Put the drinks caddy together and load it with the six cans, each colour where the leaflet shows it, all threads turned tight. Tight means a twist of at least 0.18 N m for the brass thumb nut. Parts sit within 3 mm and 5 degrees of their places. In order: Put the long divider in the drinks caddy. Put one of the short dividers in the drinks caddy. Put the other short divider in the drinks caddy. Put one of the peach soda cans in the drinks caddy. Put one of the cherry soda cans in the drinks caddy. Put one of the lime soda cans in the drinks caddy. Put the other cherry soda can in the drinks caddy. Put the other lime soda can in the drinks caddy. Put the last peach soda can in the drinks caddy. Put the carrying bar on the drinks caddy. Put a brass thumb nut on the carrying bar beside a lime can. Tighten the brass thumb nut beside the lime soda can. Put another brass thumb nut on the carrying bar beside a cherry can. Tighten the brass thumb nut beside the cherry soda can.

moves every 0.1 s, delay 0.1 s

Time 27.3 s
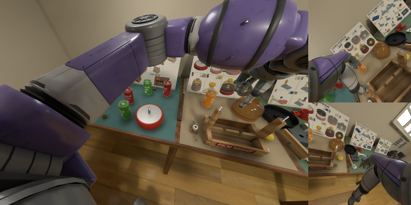C545 R620553244500600500575500566096t515488623i521606624m504606625r487607622e607527156 L579559314496600502458500409069t515492624i524408626m506409625r490460566e497517320 E538545

L447499517500512502500t500491500i500511500m500512500
L446500518500511502500t500498500i500511500m500511500
L447500517501511502500t500499500i500505500m500505500e436503509
L447500517501512502500t500499500i500506500m500503500e435503502
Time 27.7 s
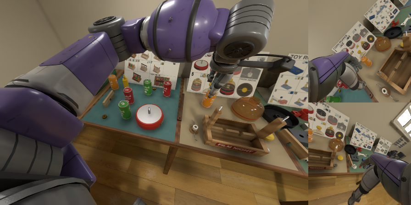C545 R620553244500600500575500566096t515488623i521606624m504606625r487607622e607527156 L554558322495600504442500419038t515478625i524424626m506426625r490460566e472520328 E538545

L448500517500511502500t500496499i500502499m500502499r500500499e434505498
L447500518500511502500t500499500i500503500m500501500r500500499
L447500517501511502500i500501500r500499500
L447500517501512501500r500500501
